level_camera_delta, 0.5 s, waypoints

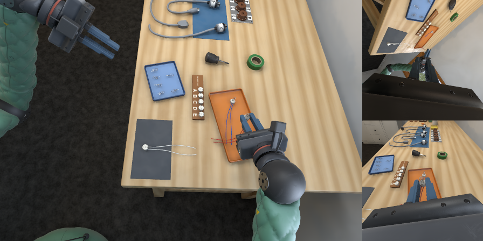R 234 533 262, -6 44 90, 96 -21 17, 16. L -133 417 377, 81 54 -21, 57 -67 48, 14. Camera 643, 8 90 42, 100 -9 0

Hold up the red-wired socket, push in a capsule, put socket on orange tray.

R515581551497519523484 L470492512500500500500
